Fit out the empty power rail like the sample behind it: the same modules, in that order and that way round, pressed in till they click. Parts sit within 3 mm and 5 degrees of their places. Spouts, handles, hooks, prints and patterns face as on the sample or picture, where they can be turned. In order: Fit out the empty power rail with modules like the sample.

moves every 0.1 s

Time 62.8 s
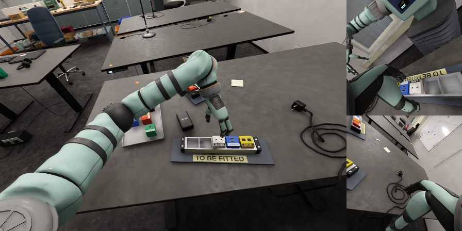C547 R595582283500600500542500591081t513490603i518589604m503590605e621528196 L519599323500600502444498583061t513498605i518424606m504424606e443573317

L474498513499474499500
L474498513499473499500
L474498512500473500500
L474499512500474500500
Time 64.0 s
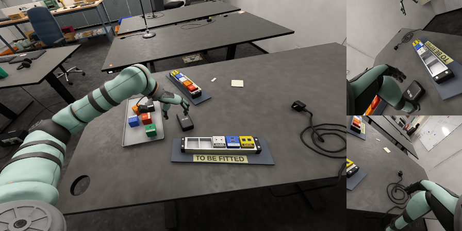C547 R595582283500600500542500591081t513490603i518589604m503590605e621528196 L486599340500600501403500475061t513498605i518424606m504424606e399571304

L475498512500473500500e482492489
L475498512500473500500
L475499512500474500500
L474499512500474500500
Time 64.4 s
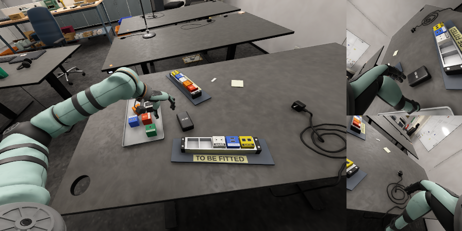C547 R595583283500600500542500591081t513490603i518589604m503590605e621528196 L475599346500600500422500438061t513498605i518424606m504424606e391567299

L475499512500473500500
L475500512500473501500
L475501512500473501500
L475502511500473500500
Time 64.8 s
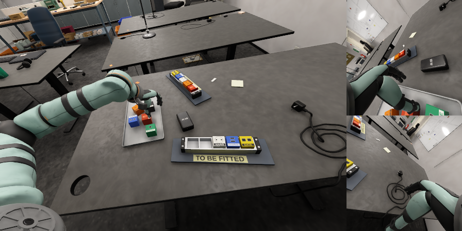C547 R595583283500600500542500591081t513490603i518589604m503590605e621528196 L463600352500600500453500412061t513498605i518424606m504424606e387561296

L476504511500473500500
L476507511500473501500
L478510511501473501500
L481513509501474500500
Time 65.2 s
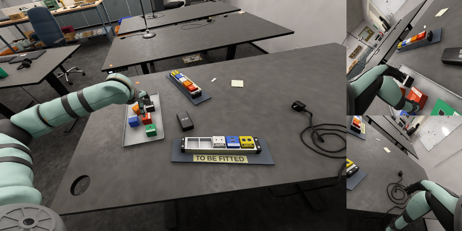C547 R595583283500600500542500591081t513490603i518589604m503590605e621528196 L453604357500600500493500400061t513498605i518424606m504424606e386560296

L487515505500478500500
L494513502500484500500
L498507500500491500500
hold
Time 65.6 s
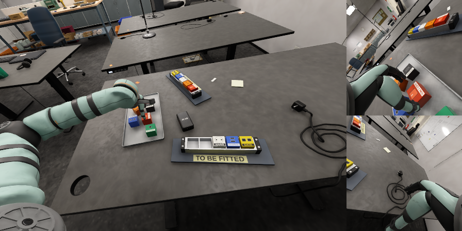C547 R595583283500600500542500591081t513490603i518589604m503590605e621528196 L449610359500600500518500402061t513498605i518424606m504424606e388564297

hold
L500498499
hold
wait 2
L501499499
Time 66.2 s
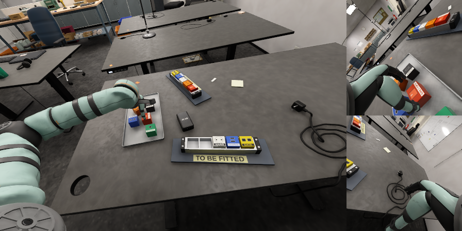C547 R595583283500600500542500591081t513490603i518589604m503590605e621528196 L449610359500600500518500402061t513498605i518424606m504424606e388564297

hold
hold
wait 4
L500505499t500495500i500503500m500505500
L501512499500499500500
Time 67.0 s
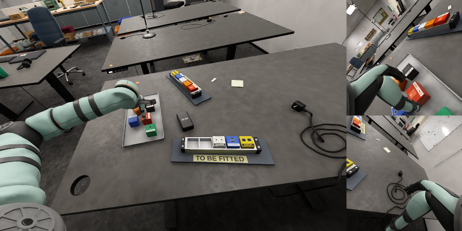C547 R595583283500600500542500591081t513490603i518589604m503590605e621528196 L450611359500600500518500402060t513497605i518425606m504425606e389565297

L501514499i500503500m500505500
L501512500t500496500i500504500m500505500
L500508499t500496500m500505500
L500504499t500496500i500504500m500506500
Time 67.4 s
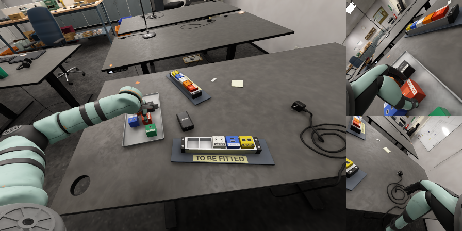C547 R595583283500600500542500591081t513490603i518589604m503590605e621528196 L450617359500600500519500402049t513492605i517429606m504432606e390568297

L500501499t500496500i500504500m500506500
Lt500496500i500504500m500506500
Lt500496500i500505500m500506500
Lt500501500i500505500m500501500
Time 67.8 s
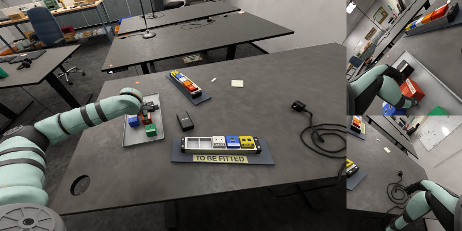C547 R595583283500600500542500591081t513490603i518589604m503590605e621528196 L450617359500600500519500402041t513489605i517434606m504437606e390569297

Li500506500m500500499
Li500506500
Li500504500
Lt500487499i500507499m500505499
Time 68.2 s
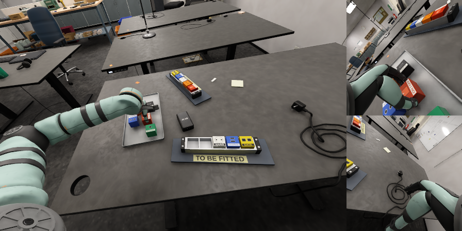C547 R595583283500600500542500591081t513490603i518589604m503590605e621528196 L450617359500600500519500402040t513491605i517439606m504437605e390569297

Lt501475495i500513496m500509498
Lt503467491i500518494m500511497
hold
Lt503469491i499520494m500512497
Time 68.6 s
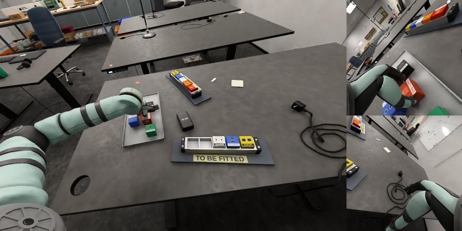C547 R595583283500600500542500591081t513490603i518589604m503590605e621528196 L450617359500600500519500402036t513487604i518439605m504439605e390569297

hold
hold
hold
hold
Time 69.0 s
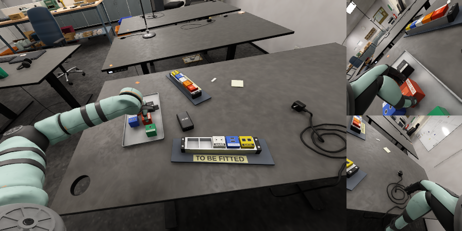C547 R595583283500600500542500591081t513490603i518589604m503590605e621528196 L450617359500600500519500402036t513487605i518439605m503439605e390569297

L499493499
L499487499
L500480499
L501475498500502500500
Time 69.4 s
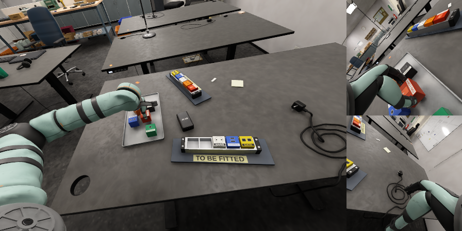C547 R595583283500600500542500591081t513490603i518589604m503590605e621528196 L450611359500600500519500402036t513487605i518439605m503439606e389566298

L504470495500511500500
L509469492500520500500e493488496
L515473487500525500500
L521479482500526500500
